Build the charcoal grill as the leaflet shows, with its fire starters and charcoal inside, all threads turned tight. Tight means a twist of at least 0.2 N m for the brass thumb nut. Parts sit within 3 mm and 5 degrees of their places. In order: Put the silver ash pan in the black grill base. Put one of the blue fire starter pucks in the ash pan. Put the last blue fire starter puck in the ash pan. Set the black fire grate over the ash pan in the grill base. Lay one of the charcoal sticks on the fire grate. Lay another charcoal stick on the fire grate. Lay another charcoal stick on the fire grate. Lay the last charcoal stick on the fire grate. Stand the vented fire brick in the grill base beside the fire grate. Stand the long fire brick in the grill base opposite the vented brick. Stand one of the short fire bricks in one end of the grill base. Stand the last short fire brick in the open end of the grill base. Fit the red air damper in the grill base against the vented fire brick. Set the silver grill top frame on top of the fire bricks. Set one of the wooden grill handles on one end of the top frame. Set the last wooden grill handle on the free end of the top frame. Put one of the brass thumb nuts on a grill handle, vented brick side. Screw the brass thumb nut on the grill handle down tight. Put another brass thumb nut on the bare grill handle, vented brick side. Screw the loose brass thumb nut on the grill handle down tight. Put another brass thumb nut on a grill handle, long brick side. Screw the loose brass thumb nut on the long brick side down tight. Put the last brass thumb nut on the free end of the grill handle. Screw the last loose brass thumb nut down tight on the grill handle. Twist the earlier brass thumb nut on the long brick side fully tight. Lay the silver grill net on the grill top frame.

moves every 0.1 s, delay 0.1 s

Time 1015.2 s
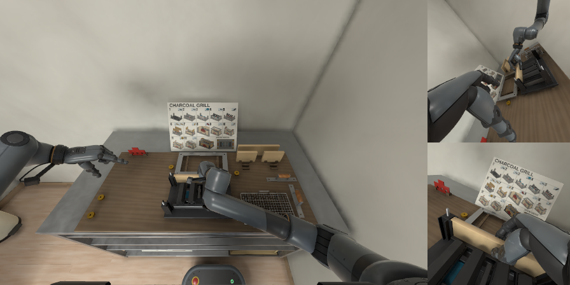C545 R482647339469595504496494600013t517532624i525562624m506561624r486542557e577615268 L397616328528595514415531458071t517513622i529395624m506456575r487460566e378583229 E500545

Rt500497500i500503500m500503500
Rt500493499i500505500m500505500r500499504
Rt500495500r500498506
R500500500i500502501m500503501r500498507
Rr500499505
R500493500
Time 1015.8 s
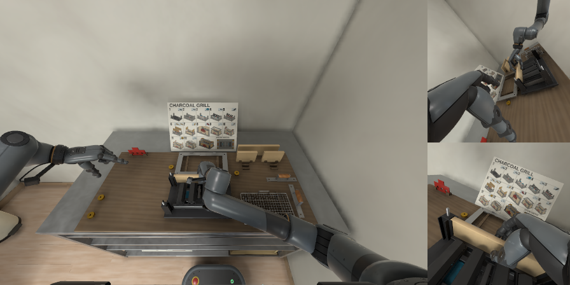C545 R482647339468595504496494600024t517526623i525567625m506566624r487540563e577615268 L397616328528595514415531458071t517513622i529395624m506456575r487460566e378583229 E500545

R500482500r500500503
R506470504t500499500i500502500m500501500
R515462510499500500500
R527469518499500499500e516487512
R538484525499500499500m500501500e523486508
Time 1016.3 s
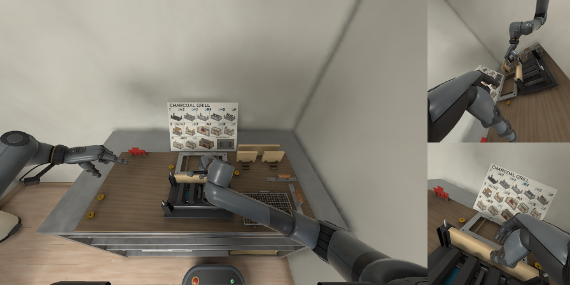C545 R486634342468595504496495600025t517526624i525568625m506567625r487540566e580611272 L397616328528595514415531458071t517513622i529395624m506456575r487460566e378583229 E500545

R544496529499500499500e525486502
R545500530e524487499
R545501529e522486499
R545502529499501499500
R544502529
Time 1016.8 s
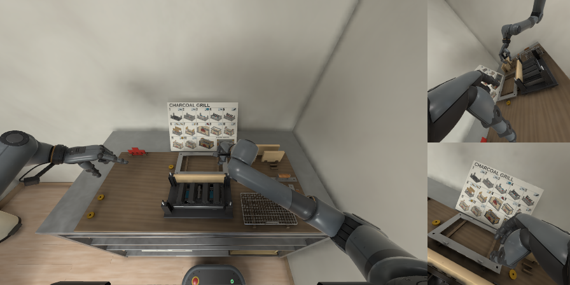C545 R511632359470595502497497600026t517526624i525568625m506568625r487540566e593604273 L397616328528595514415531458071t517513622i529395624m506456575r487460566e377583229 E500545

R544502529500500499500
R545501530500500499500
R545501530
R544501529500501499500
R544502529
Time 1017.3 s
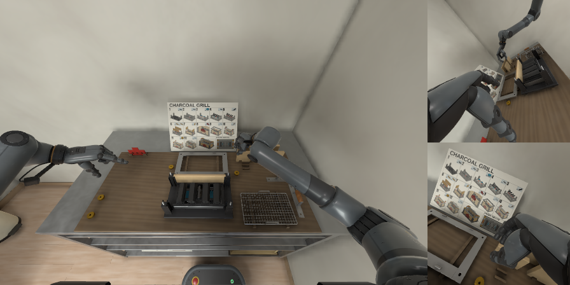C545 R532633374471596502497497600026t517526624i525568625m506568625r487540566e600597274 L397616328528595514415531458071t517513622i529395624m506456575r487460566e377583229 E500545

R544501529499500499500
R545502529
R544503529500500499500e502485513
R543507528500501498500e499486514
R533513521
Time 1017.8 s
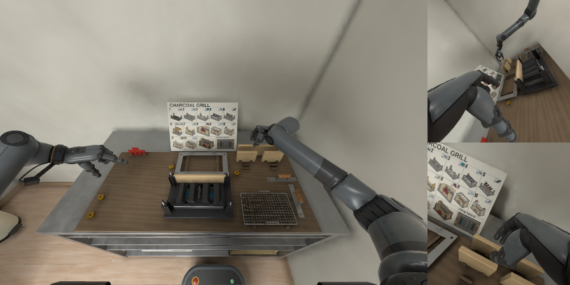C545 R556634390473596501497499600026t517526624i525568625m506568625r487540566e601589281 L397616328528595514415531458071t517513622i529395624m506456575r487460566e377583229 E500545

R518521512
R507519504
R502509501500500499500
hold
hold
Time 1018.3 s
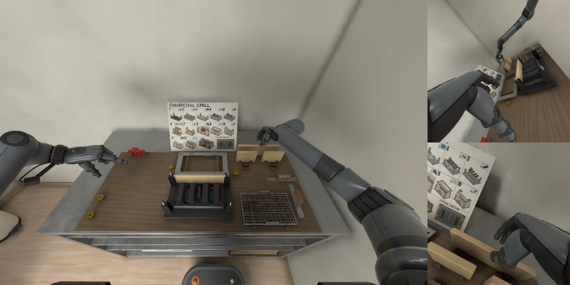C545 R563641395474597500498499600026t517526624i525568625m506568625r487540566e598590283 L397616328528595514415531458071t517513622i529395624m506456575r487460566e378583229 E500545

hold
hold
hold
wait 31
R499508500
R499516500500501500500
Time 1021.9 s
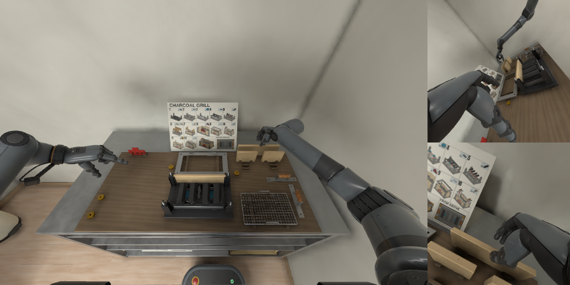C545 R563642395474597500498499600026t517526624i525568625m506568625r487540566e598590283 L397616328528595514415531458071t517513622i529395624m506456575r487460566e377583229 E500545

R500520499
R501518499
R500514500
R500508500
R500503500
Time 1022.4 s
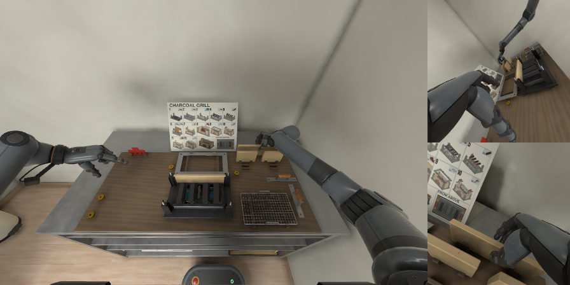C545 R563650395474597501499499600026t517526624i525568625m506568625r487540566e595593283 L397616328528595514415531458071t517513622i529395624m506456575r487460566e377583229 E500545

hold
hold
Rt500503500i500496500m500497500
Rt500505500i499493500m500495500
Rt500505500m500495500
Rt500504500i499493499m500495500
